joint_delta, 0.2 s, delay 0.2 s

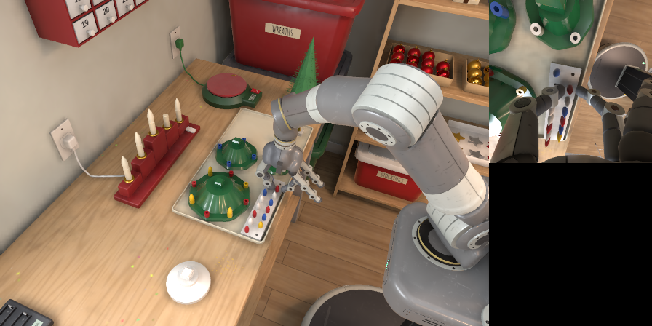R joints -36 37 -60 121 31 56 104, 496 -103 42, 0 0 -100, -99 -16 0, 18, tips 0 -22 176, 30 124 157, 0 19 178, -30 123 158. Torso joints 743. Camera 322 626 896, 26 -65 -72, -92 -40 3

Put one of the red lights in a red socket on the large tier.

R500501500499500501501491t500505500i500500500m500496500r500501499
